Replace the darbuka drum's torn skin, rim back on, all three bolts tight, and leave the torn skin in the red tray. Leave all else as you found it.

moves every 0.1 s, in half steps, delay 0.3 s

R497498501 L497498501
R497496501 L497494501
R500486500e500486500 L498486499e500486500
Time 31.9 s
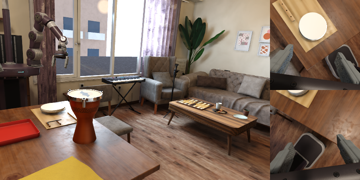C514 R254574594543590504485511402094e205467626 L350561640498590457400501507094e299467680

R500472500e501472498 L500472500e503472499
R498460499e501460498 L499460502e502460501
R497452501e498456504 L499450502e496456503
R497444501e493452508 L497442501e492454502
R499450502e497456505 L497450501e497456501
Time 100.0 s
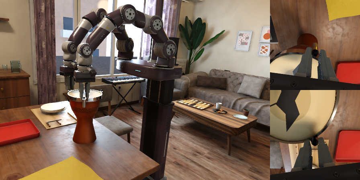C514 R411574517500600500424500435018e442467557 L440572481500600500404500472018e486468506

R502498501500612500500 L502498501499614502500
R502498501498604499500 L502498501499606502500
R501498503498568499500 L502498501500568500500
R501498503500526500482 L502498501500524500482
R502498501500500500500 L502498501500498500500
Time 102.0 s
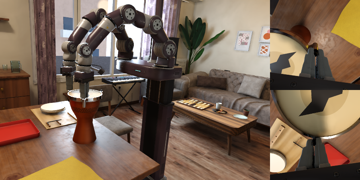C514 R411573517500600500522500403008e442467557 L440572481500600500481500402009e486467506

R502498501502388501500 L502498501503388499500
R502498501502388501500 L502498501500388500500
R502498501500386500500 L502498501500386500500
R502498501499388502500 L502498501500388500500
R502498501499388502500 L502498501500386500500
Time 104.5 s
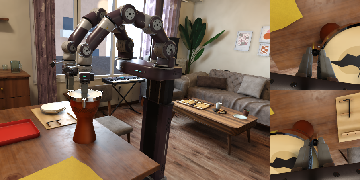C514 R411573517500600500436500576018e442467557 L440572481500600500472500596017e486468506

R502498501500610500500 L502478501499602502500
R502498501498614499500 L504476502499606502500
R502498501498614499500 L508476507500606500500
R502498501500614500500 L511478509500604500500
R502498501501612498500 L517486511500604500500
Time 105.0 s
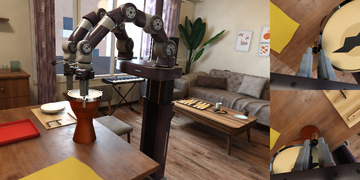C514 R411573517500600500504500600018e442467557 L441568481500600500540500592017e487465507

R502498501501612498500 L522494514500606500500
R503500504500612500500 L524500518500604500500
R503500504500614500500 L527498522500604500500
R502498501498614499500 L529498525499604502500
R502496501498614499500 L530498528500606500500
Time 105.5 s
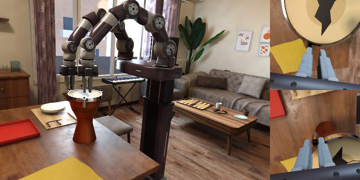C514 R411573517500600500588500547018e442467557 L445565484500600500598500520017e490461509

R502498501500612500500 L529498530500604500500
R502498501501612498500 L528498532500604500500
R502498501499614497500 L526498535500606500500
R501498503498614499500 L525498537500606500500
R501498503500614500500 L522498539500604500500
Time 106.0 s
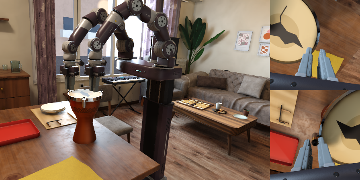C514 R411573517500600501585500447018e442467557 L452565491499600500572500431017e494456513

R502498501500614500500 L521498541500604500500
R502498501500614500500 L516498541500604500500
R502498501498614499500 L513498542500606500500
R502498501498614499500 L508498543500606500500
R502498501500612500500 L506498542500604500500
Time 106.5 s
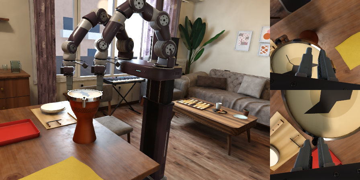C514 R411573517500600501497501400018e442467557 L457565501500600500484500401017e497452518

R502498501500612500500 L504498543500604500500
R502498501498614499500 L502500542500606500500
R504500502498614499500 L499498538500604500500
R502498501500612500500 L497498535501604503500
R502498501500612500500 L495498534501604503500
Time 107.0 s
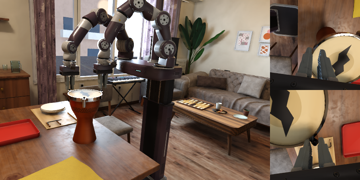C514 R411573517500600500412500453018e442467557 L458565512500600500409500458017e497451524

R502498501500604500500 L497498530500604500500
R502498501500568500500 L497498526500606500500
R502498501500526500500 L496498520502604501500
L497498514502604501500
L499500511499598502500
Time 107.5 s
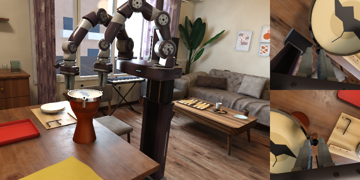C514 R411573517500600500408500540018e442467557 L456565521500600500414500551017e496451529

L502500505499562502500
L504498502500522500500
hold
L502498501
L502500501
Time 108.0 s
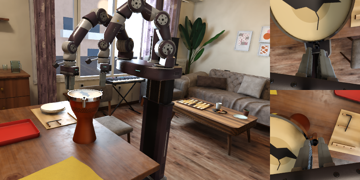C514 R411573517500600500409500542018e442467557 L455565523500600500463500593017e496451530

L499508502502500501500
L498516504
L498526504
L498532504
L499524502
L499512502
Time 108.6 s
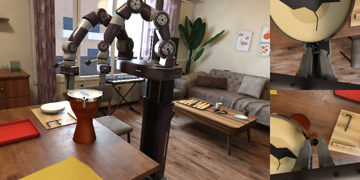C514 R411573517500600500409500542018e442467557 L455568523500600501463499593017e494454529

L502504501
hold
hold
R502498501500500500482 L502498501500500500483
hold
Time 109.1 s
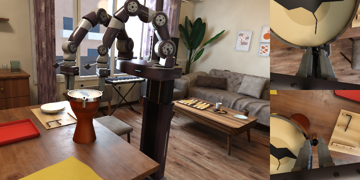C514 R411573517500600500409500542018e442467557 L454572523500600501463499593017e491456529

hold
hold
R502498501500492500500 L502498501500494500500
R502498501500454500500 L502498501500454500500
R502498501499412502500 L502498501500412500500
R502498501499390502500 L502498501500390500500
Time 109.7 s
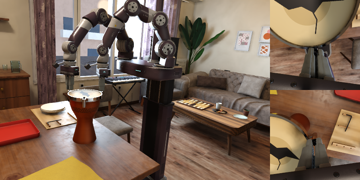C514 R411573517500600500409500542009e442467557 L454572523500600501463499593009e491456529

R502498501500386500500 L502498501500388500500
R502498501502386501500 L502498501500386500500
R502498501500386500500 L502498501498386499500
R502498501500386500500 L502498501501386498500
R502498501499386502500 L502498501501386498500
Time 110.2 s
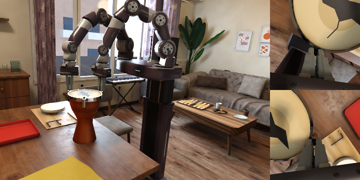C514 R411573517500600500409500460008e442467557 L454572523499600501406499534009e492456529

R502498501501388503500 L503498499500388500500
R502498501501386503500 L503498499500388500500
R502498501500386500500 L502498501500386500500
R502498501500388500500 L502498501501386498500
R502498501502388501500 L502498501501386498500
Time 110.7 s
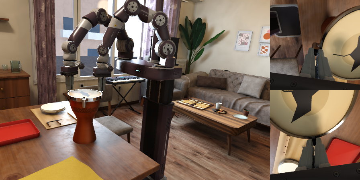C514 R411573517500600500489500401008e442467557 L454572523499600500423499436009e491456529

R502498501501386503500 L502498501500386500500
R502498501499386502500 L502500501500386500500
R502498501500386500500 L502500501500388500500
R501498503502386501500 L504498502501386498500
R501498503501388503500 L504498502500386500500
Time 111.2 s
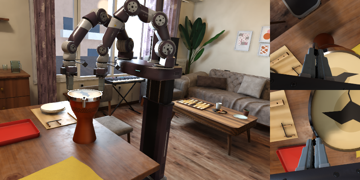C514 R411573517500600500580500440008e442467557 L454572523500600499517499401008e491456530

R502498501499388502500 L504500502500388500500
R502498501499386502500 L504500502500386500500
R502498501501386503500 L502500501501386498500
R502498501501386503500 L502498501501386498500
R501498503499386502500 L502498501500388500500
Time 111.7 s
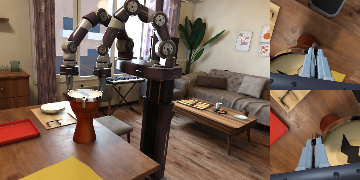C514 R411573517500600500592500539008e442467557 L454572523500600499594499465008e491456530

R501498503500386500500 L502498501500386500500
R502498501502386501500 L502498501500386500500
R502498501501386503500 L502500501500386500500
R502498501499388502500 L502500501500386500500
R502498501500394500500 L502498501500394500500
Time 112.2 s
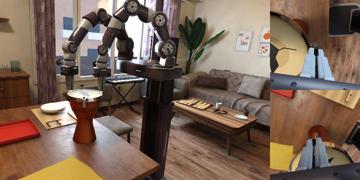C514 R411573517500600500512500599008e442467557 L454572523501600501577499564008e491456529

R502498501500434500500 L502500501500434500500
R502498501500476500500
R502498501500496500500 L502500501500496500500
hold
hold
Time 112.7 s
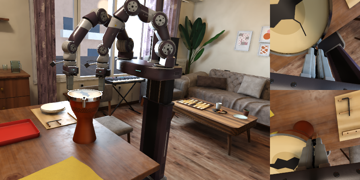C514 R411573517500600500436500577008e442467557 L454572523500600501507499600008e491456529

R502498501500546500510 L502500501500546500510
R502498501498594499500 L502500501500594500500
R502498501498612499500 L502500501500612500500
R501498503500612500500 L502498501499612502500
R502498501500614500500 L502498501499614502500
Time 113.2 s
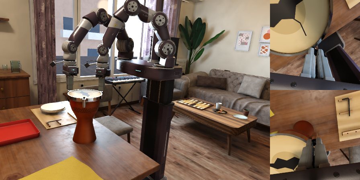C514 R411573517500600500454500589018e442467557 L454572523500600501528499596018e491456529

R504498502500614500500 L502498501500614500500
R504498502501614498500 L502498501500614500500
R502500501501614498500 L502498501500614500500
R502500501500614500500 L502498501500614500500
R502498501500614500500 L502498501500614500500
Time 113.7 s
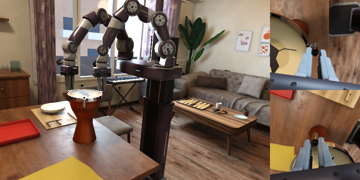C514 R411573517499600500553500585018e442467557 L454572523501600500597499525018e491456529

R502496501498612499500 L502498501501612503500
R502498501498614499500 L504498502502614501500
R502498501500614500500 L503498499500614500500
R502498501501614498500 L502500501499614502500
R503498499499612497500 L502500501499614502500
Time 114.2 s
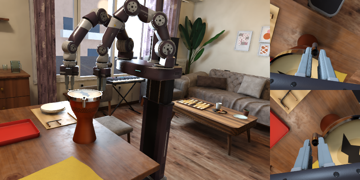C514 R411573517500600500600500497018e442467557 L454572523500600500570500429018e491456529

R502498501498614499500 L502498501500614500500
R502498501500614500500 L502498501500612500500
R504498502500614500500 L502498501499614502500
R503498499500612500500 L502498501499614502500
R502498501498614499500 L502498501499614502500
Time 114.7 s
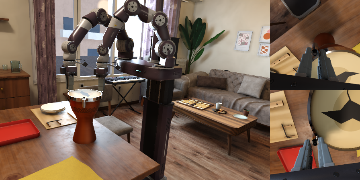C514 R411573517500600500547500412018e442467557 L454572523500600500473500404018e491456529

R502498501498614499500 L502500501500612500500
R502498501500612500500 L502500501500612500500
R502498501500614500500 L502498501499614502500
R502498501500614500500 L503498499499614502500
R502498501498612499500 L504498500499612502500
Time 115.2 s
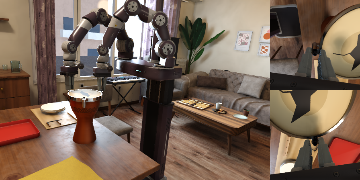C514 R411573517500600500447500415018e442467557 L454572523500600500403500475018e491456529

R502498501498612499500 L502498501500614500500
R504498502500612500500 L502498501500614500500
R502498501500606500500 L502498501500606500500
R502500501500566500500 L502498501501566503500
R502498501500524500482 L502498501501524503482
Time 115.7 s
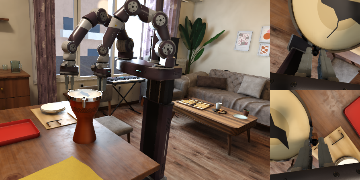C514 R411573517500600500400500503018e442467557 L454572523500600500430500572018e491456529

R504498502500500500500 L504500502500500500500
R502498501500486500500 L502500501500484500500
R502498501500448500500 L502498501500446500500
R502498501499410502500 L502498501500410500500
R502498501499390502500 L502498501501390498500
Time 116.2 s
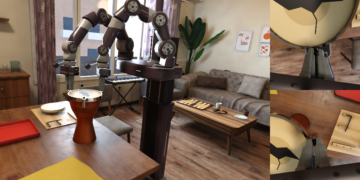C514 R411573517500600500408500540009e442467557 L454572523500600501462499592009e491456529

R502498501500388500500 L502498501501388498500
R502498501502388501500 L502498501500388500500
R502498501501386503500 L502498501500388500500
R502498501499388502500 L502498501500388500500
R502498501500388500500 L502498501501386498500
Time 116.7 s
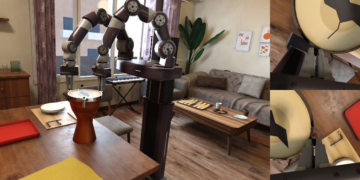C514 R411573517501600500410501457009e442467557 L454572523500600501405499531009e491456529

R502498501500388500500 L502498501501388498500
R502498501500386500500 L502498501500388500500
R502498501499388502500 L502498501500388500500
R502498501501388503500 L502498501500388500500
R502498501501386503500 L502498501501386498500
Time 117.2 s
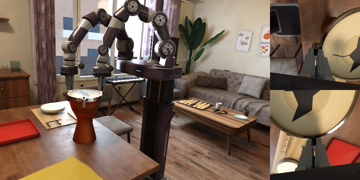C514 R411573517501600500492500400009e442467557 L454572523500600500425500434009e491455529

R502498501500386500500 L502498501501386498500
R502498501500388500500 L502498501500388500500
R502498501501388503500 L502498501500386500500
R502498501501388503500 L502498501500388500500
R502498501500386500500 L502498501500388500500
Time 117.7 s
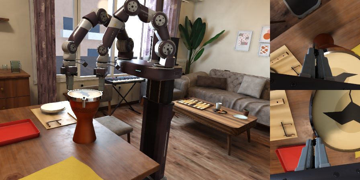C514 R411573517501600500582500442009e442467557 L454572523500600499519499402009e491456530

R502498501500388500500 L502498501500388500500
R502498501501388503500 L502498501500386500500
R502498501501386503500 L502498501500386500500
R502498501499386502500 L502498501501388498500
R502498501499388502500 L502498501501388498500
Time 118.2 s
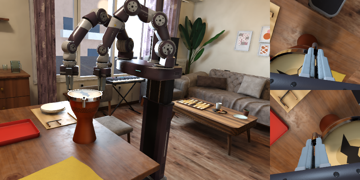C514 R411573517500600500591500540009e442467557 L454572523500600500594499466009e491456529

R502498501499388502500 L502498501500388500500
R502498501499388502500 L502498501500388500500
R502498501500388500500 L502498501500388500500
R502498501500388500500 L502498501500388500500
R502498501499396502500 L502498501500396500500
